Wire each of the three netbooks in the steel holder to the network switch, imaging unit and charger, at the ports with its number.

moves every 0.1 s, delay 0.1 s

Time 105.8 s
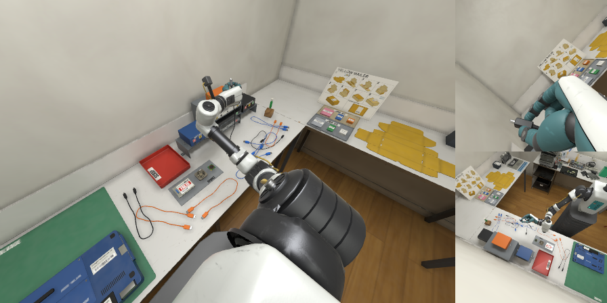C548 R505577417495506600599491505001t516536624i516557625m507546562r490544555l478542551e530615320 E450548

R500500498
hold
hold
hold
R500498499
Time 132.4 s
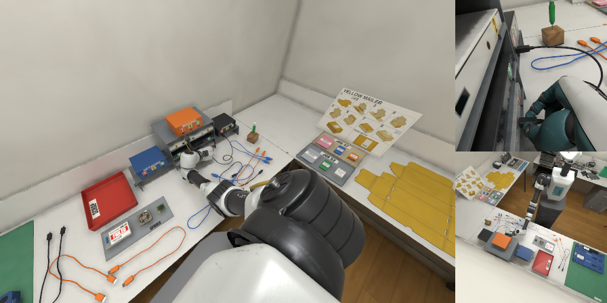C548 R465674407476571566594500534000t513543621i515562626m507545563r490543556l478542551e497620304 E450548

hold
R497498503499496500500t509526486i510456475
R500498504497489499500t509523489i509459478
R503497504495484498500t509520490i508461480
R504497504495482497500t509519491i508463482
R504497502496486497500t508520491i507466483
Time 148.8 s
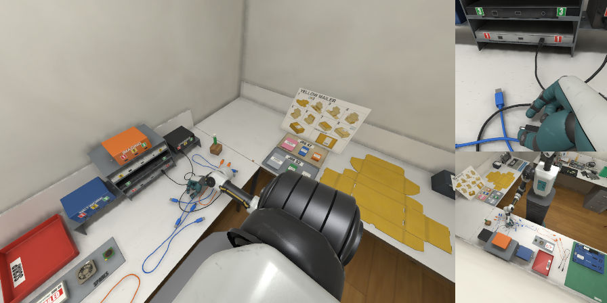C548 R452680337456578455428500570007t516532625i516564626m506543574r490540566l479539559e546630284 E450548

R496506497500497500500t500502499i500497499m500500499r500501500l500499500
R500506499t500506498i501493498m500500498r500501498l500500499
R500504500t500506498i501493498m500500498r500500498l500500498
R500502499t500502499i500497499
R501500499t500493501i499507501m500500501r500500501l500500501
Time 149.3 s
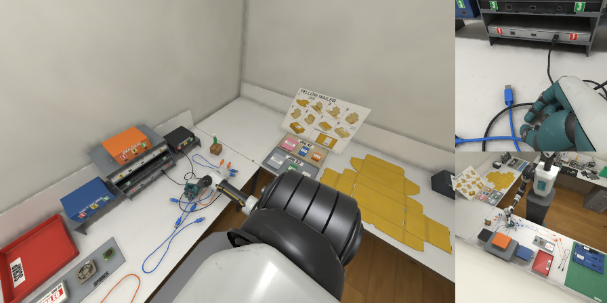C548 R450683335459578452424500565000t516539622i517555623m506543572r490541564l479539558e542631285 E450548

R502499500t499487502i498512502m500500502r500500502
R503499502t499489502i498511502m500500502
R505499506i499506501r500500501
R508499509m500500501
R510498512
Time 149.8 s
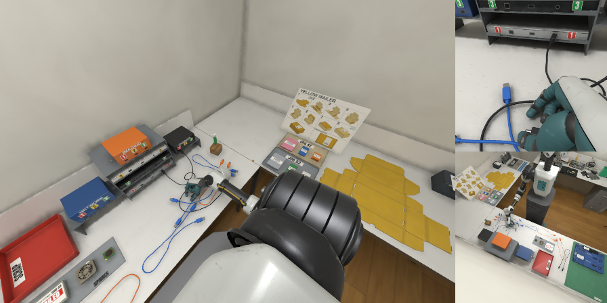C548 R452683336459578452424500565012t515528624i515566625m506544574r490540566l478539559e543630286 E450548

R510499511
R506499507
hold
R499498500
hold
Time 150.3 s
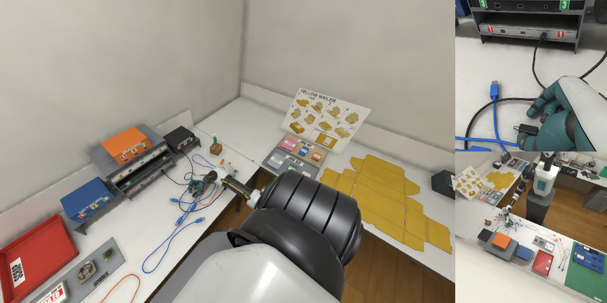C548 R455683340459578452424500565013t515527624i515566625m506544574r490540566l478539559e546628290 E450548

hold
hold
R499500499
R499501499
hold
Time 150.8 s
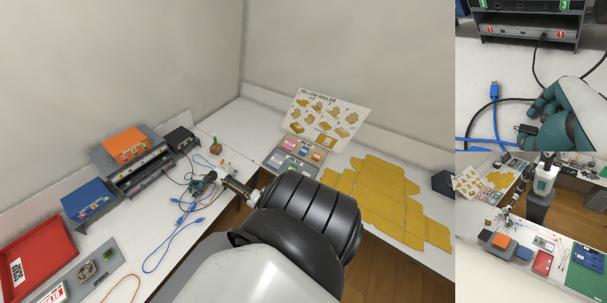C548 R455683340459578452424500565013t515527624i515566625m506544574r490540566l478539559e546628290 E450548

hold
Rt500505500i500496500
hold
Rt500505500i501496500
Rt499504500i500495500
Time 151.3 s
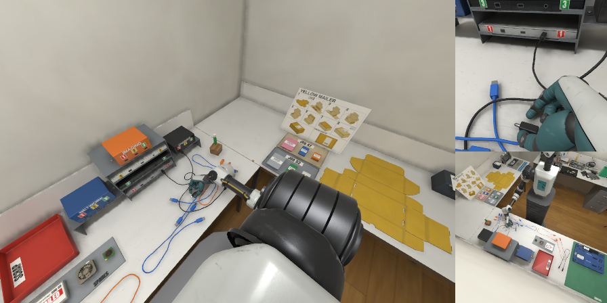C548 R455683340459578452424500565008t516530624i515563625m506544574r490540566l478539559e546628290 E450548

Rt499504500i500496500
Rt499505500i500495500
Rt499505500i501495500
Rt499501500i501495500
Rt499506498i501495498m500500499
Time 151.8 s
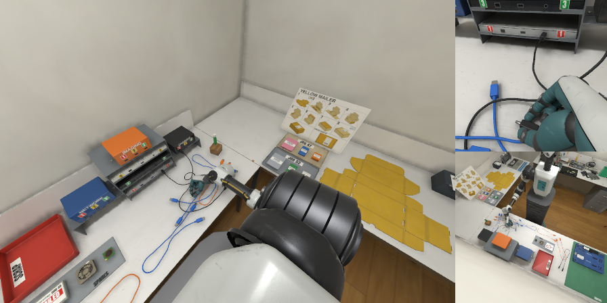C548 R455683340459578452424500565002t516533625i516558626m506544574r490540566l478539559e546628290 E450548

Rt500511496i501491496m500500497r500500498l500500498
Rt500516494i502487494r500500497l501500497
R499497499t500513496i502490496m500500497
R499494500t500508498i501494498m500500497r500500497l501501497
R500494500t500506498i501495498m500500497r500500497
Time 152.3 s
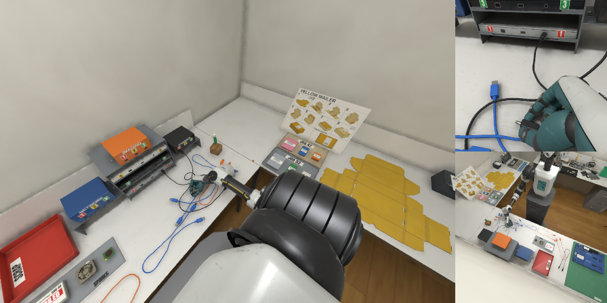C548 R455683340459578452424500565000t515535624i516557625m506544571r490540563l479539556e546628290 E450548

Rm500500497l500500498
Rt501506498m500500497r500501497l500500498
Rm500500497l500501498
hold
R499501499
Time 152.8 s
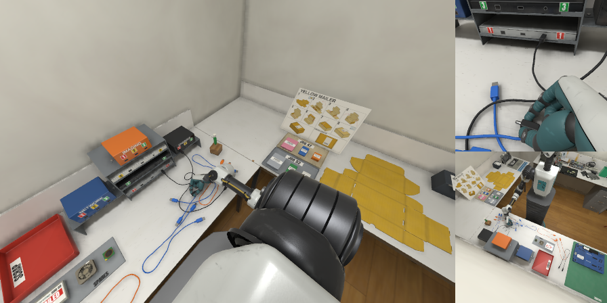C548 R455682340459578452424500565001t516535624i516558625m507544566r491541559l479541553e547628290 E450548

R499503499t501505499i501496499r499501500
Rt500502500i500499500r500501500
Rt500499500i500501500r500499500
Rt500497500i500503500r500499500
hold
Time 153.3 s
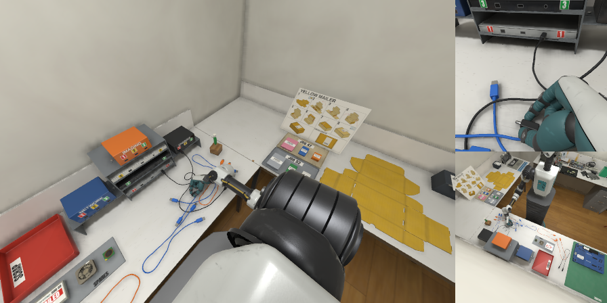C548 R455683340459578452424500565003t516534624i516559625m507544566r490541558l479541553e546628290 E450548

hold
R500499500i499501500m500500502r500500502l500499502
R502499503t500499500i499501500r500500504
R504499505i499501500m500498504l501498503
R503500504t499499500m500498504r500501503l501498503
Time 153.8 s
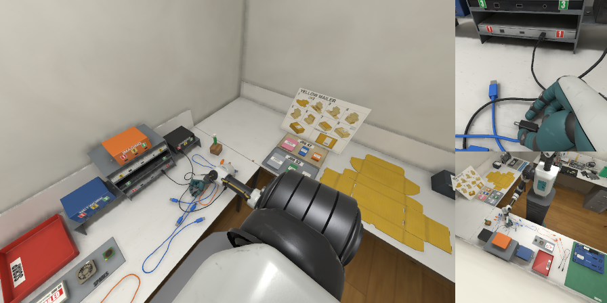C548 R456683341459578452424500565006t516531624i516562625m507544567r490541561l479540554e547628291 E450548

Rm500499503r500500502l500499502
Rr500500502
Rt498505500i500496500m499502504r500499503l500501503
hold
Rt499505500i501495500
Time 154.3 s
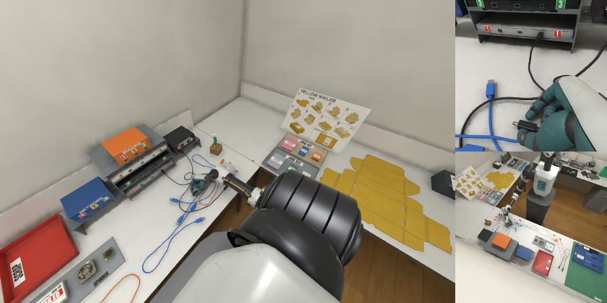C548 R457683342459578452424500565004t516532625i515561625m506543573r490540565l479539558e547628292 E450548

Rt499505500i501495500m500500501
Rt499504499i500497499
Rt499510497i501491497m500500498r500500498l500500499
Rt500516495i502485495m500500497r500500497l500500497
Rt500518494i503484494m500500497l501500497
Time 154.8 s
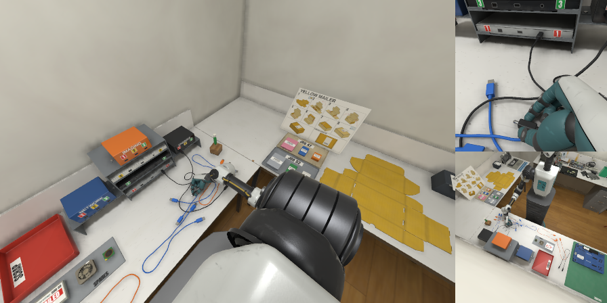C548 R457683342459578452424500565001t516535625i516557625m506544573r490540565l479539559e547628292 E450548

Rm500500497r500500497
R499497500m500500497r500500497l501501498
R499494500m500500497l500500498
Rt501515495i502487495m500500497r500500497l500500498
Rt501510497i501492497m500500497l500500498
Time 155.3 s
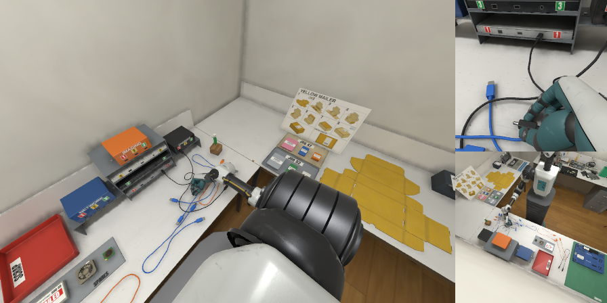C548 R457682342459578452424500565000t515535625i517557626m506544568r491540560l479540555e548627292 E450548

Rt501509498i501493498m500500497r499501497l500501498
Rm500500497
R499497499t501511497i501491497r499501499l500501499
R500494498500499500500t501514495i501486495m500501499r500502499l500501499
R502488497499498500500t501515495m500501499
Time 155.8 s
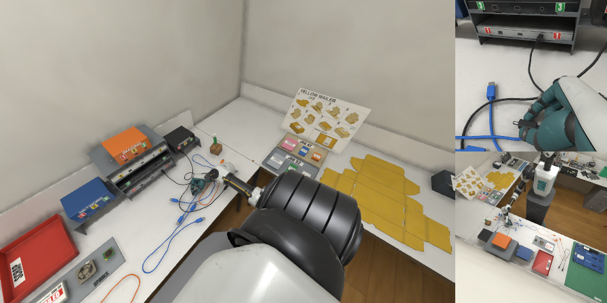C548 R457682342459578452424500565000t515535625i516558626m506544565r490541558l478541553e548627292 E450548

R505477494498496499500i502486495m500501499r500501499l500500499
R507466492497494499500m500500499r500501499l500500499
R508460492497492499500
R508459492497492499500t502517494i503483494
R508459493496492498500t503520493i504481493
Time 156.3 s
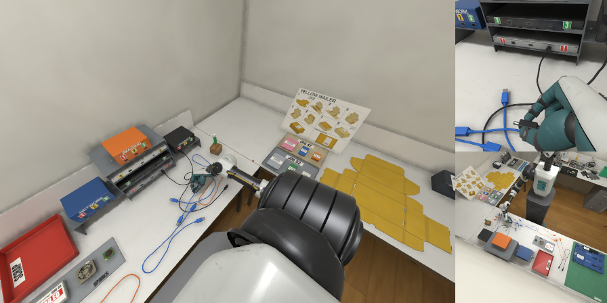C548 R460668339465576445418503557000t514536625i516557626m506545563r490543556l478541551e555623297 E450548

R507460493496492498500t503523491i504478491
R507459494497492498500t503525490i503476489
R507459495497493498500t505527488i502474487
R505459496497493498500t507528488i504473487
R504458496496493497500
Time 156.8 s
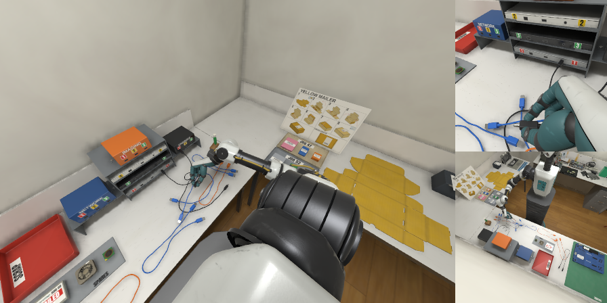C548 R465647335476574438411509546000t512537624i516557626m506545563r490543556l478541551e565610310 E450548

R503458495496493497500
R502458495497494497500t507526489i505475488m500500499
R500458494497494498500t507528488i505473487
R499459494497494498500
R498459494498494498500t507526489i505475488
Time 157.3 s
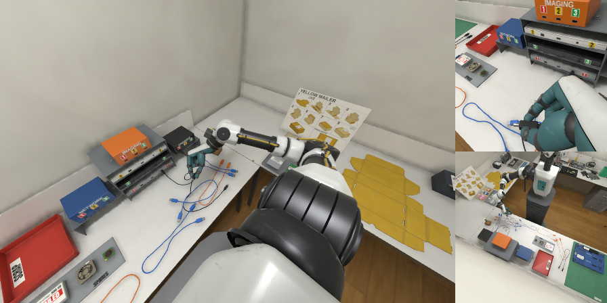C548 R467626333486571431408516535000t513536625i516557626m506545562r490543556l478541551e569592323 E450548

R496458494498495499500t506519493i502482493r500501499
R495459493498496500500t506516495i502486495
R494459493498496500500t505514495i502487495
R493459492498496501500
R491459492498497501500
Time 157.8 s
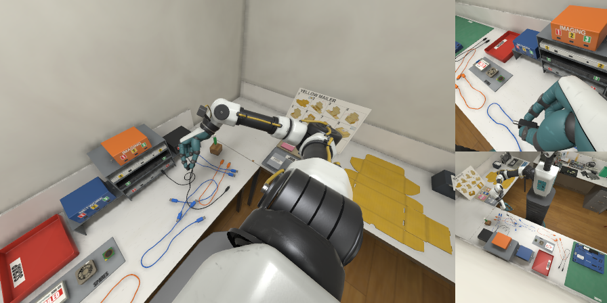C548 R465606330493569428405518526000t515536625i516558626m506545562r490544556l478542551e568580331 E450548

R490460492498498502500
R489460492498498502500t502517495i503483494
R488461491498498503500t502520493i503481492
R487461491498498503500t503522492i504478491
R486461491498499504500t503525490i505476489
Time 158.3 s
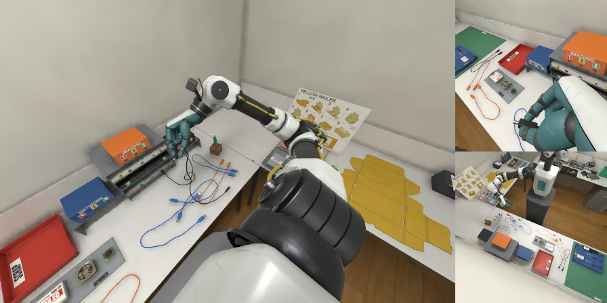C548 R461586326493567426404515522000t515536625i516557626m506545562r490544556l478542551e560582335 E450548

R485460491498499504500t503527488i505473487
R485461491498499504500t504528488i506472487
R485461491498500504500t503521492i504479491
R484462491498500504500t502513496i502486495
R484462491498500505500
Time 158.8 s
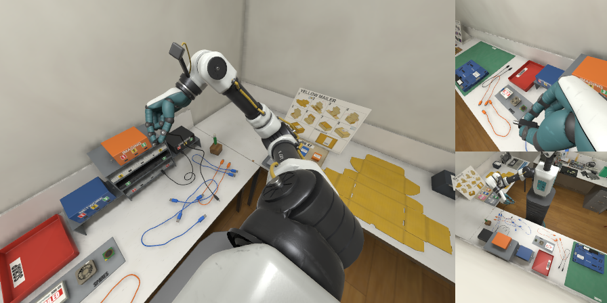C548 R454566322489564424403509521000t515536625i516557626m506545562r490544556l478542551e543587339 E450548

R484462491498499505500
R484461491499500504500
R484462490499500504500
R485462489498500504500
R488467491498500503500
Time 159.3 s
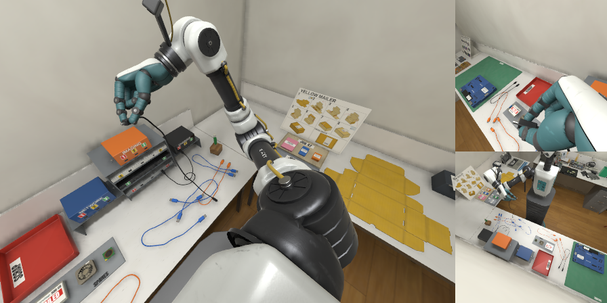C548 R445545317485561422402501520000t515536625i516557626m506545562r490544556l478542551e517586341 E450548

R491473493499500503500
R493481494
R495486495
R498491496500500501500
Rt501515495
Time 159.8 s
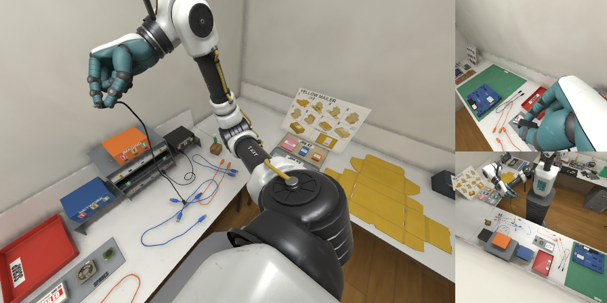C548 R442536315483559421402499520000t515536625i516557626m506545562r490544556l478542551e507583341 E450548

R500499498
hold
hold
R500498498
hold
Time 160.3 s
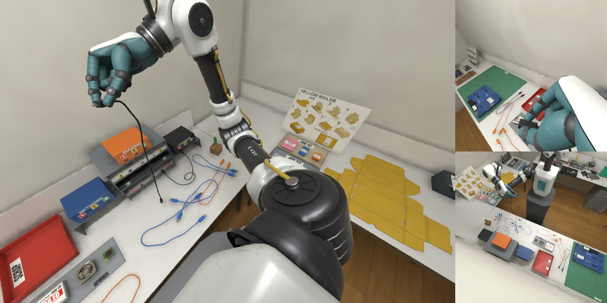C548 R442536315483559421402498520000t515536625i516557626m506545562r490544556l478542551e507583341 E450548

hold
hold
hold
hold
hold
